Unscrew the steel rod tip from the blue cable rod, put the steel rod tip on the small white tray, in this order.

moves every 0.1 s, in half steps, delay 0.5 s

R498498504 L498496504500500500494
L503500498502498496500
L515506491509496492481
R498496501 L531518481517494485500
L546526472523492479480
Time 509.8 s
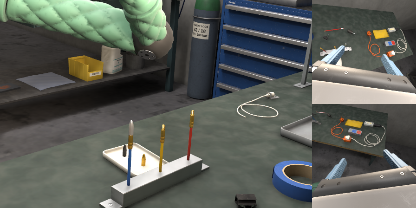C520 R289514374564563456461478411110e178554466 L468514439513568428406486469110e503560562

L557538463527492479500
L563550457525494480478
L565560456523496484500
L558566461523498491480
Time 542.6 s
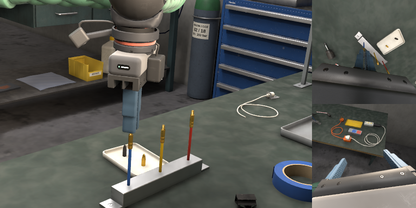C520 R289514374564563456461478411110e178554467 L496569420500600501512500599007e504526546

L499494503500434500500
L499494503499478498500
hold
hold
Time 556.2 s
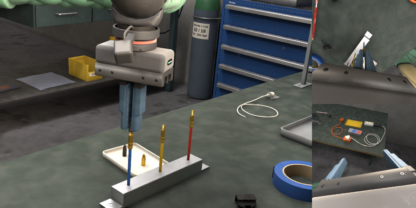C520 R289514374564563456461478411110e178554467 L496569420499600500407500536007e504527547

L497496502500586500500
L497494502500606500500
L498494504500610500500
L498496504500610500500
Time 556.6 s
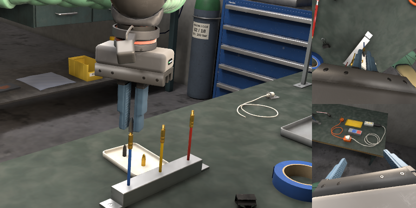C520 R289514374564563456461478411110e178554467 L496569420500600500406500534017e504527547

L498498504500610500500
L498496504500610500500
L498496504500610500500
L499494503500612500500e499488487
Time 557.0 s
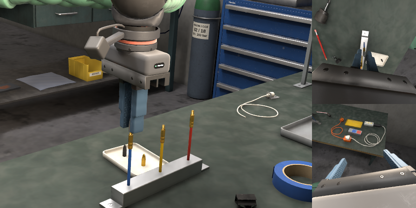C520 R289514374564563456461478411110e178554467 L496569420500600500444500583016e504526546

L499496503500612500500
L498498504500612500500
L497494502498608501500
L498496504500610500500
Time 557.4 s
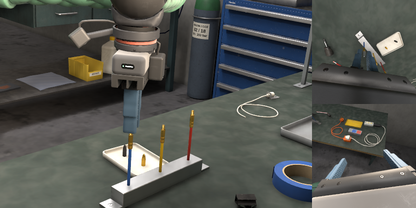C520 R289514374564563456461478411110e178554467 L496569420500600500524500597016e504526546

L499496503500612500500
L499494503500610500500
L498496504500610500500
L498496504499612498500
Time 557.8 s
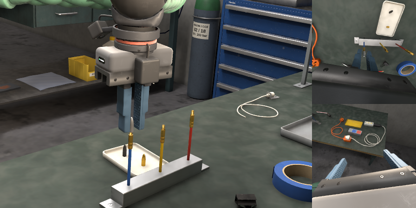C520 R289514374564563456461478411110e178554467 L496569420500600500588500548016e504526546

L498496504499610498500
L499496503500608500500
L499496503500610500500
L497494502500610500500e499488487
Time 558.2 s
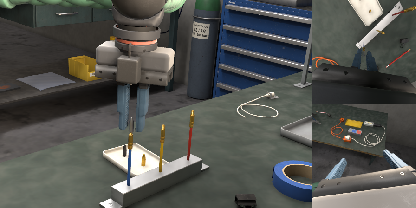C520 R289514374564563456461478411110e178554467 L496569420500600500594501467016e504526546

L497494502500612500500
L498498504500610500500
L499494503500610500500
L499496503500610500500
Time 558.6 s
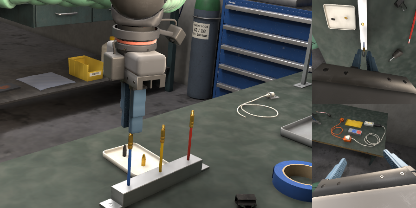C520 R289514374564563456461478411110e178554467 L496569420500600500540500408016e504526546

L499496503500610500500
L498496504500610500500
L498496504498604501484
L498496504498566501500
